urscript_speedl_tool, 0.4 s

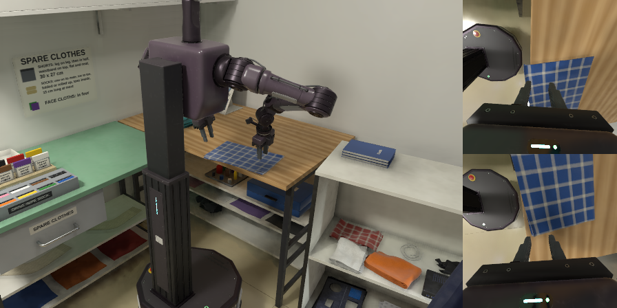R 157 759 1583, 3 97 25, 62 -21 76, 36. L -99 760 1769, 24 97 7, 63 -21 75, 36. Base. Camera 1661, 1 43 90, 100 -2 0

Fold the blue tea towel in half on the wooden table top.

speedl(in_tool([0.002, 0.000, 0.000, 0.00, 0.00, 0.00]), a=5) # right
rq_move(172) # right
speedl(in_tool([0.002, -0.001, 0.000, 0.00, 0.00, 0.00]), a=5) # left
rq_move(171) # left
set_base([-0.015, -0.028, 0.137])
